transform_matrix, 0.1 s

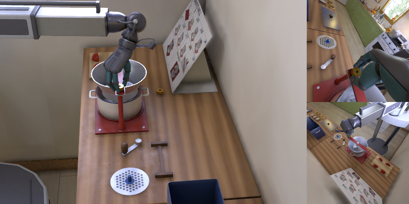R 645 -260 199, 1 -1 -100, -81 -58 -1, 24, tips 16 29 121, 26 66 122, 9 70 124, -8 29 69, -17 30 59. Base. Camera 460 -1678 1142, 17 80 -58, 98 -21 0
matrix: 0.581 -0.814 0.010 0.645 -0.814 -0.581 -0.005 -0.260 0.010 -0.005 -1.000 0.199; gripper: 0.024; thumb: 0.016 0.029 0.121; index: 0.026 0.066 0.122; middle: 0.009 0.070 0.124; ring: -0.008 0.029 0.069; little: -0.017 0.030 0.059
base: 0.000 0.000 0.000

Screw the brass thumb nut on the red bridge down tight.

matrix: 0.738 -0.675 0.004 0.645 -0.675 -0.738 0.002 -0.259 0.002 -0.004 -1.000 0.199; gripper: 0.028; thumb: 0.016 0.026 0.120; index: 0.026 0.068 0.122; middle: 0.009 0.072 0.123; ring: -0.008 0.028 0.069; little: -0.017 0.030 0.060
